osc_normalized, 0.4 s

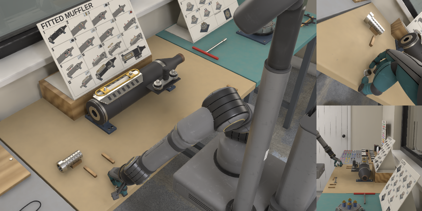R 296 308 818, 0 0 -100, 98 -17 0, 15, tips 14 20 91, 14 59 91, 5 36 62. Base. Camera -306 773 1828, 51 -55 -66, -74 -68 0

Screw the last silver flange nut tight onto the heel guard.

[0.000, 0.000, 0.000, 0.000, 0.000, 0.000, 0.82, 0.000, 0.033, 0.000, 0.002, -0.047, -0.001, 0.000, 0.000, 0.000, 0.000, 0.000, 0.000]
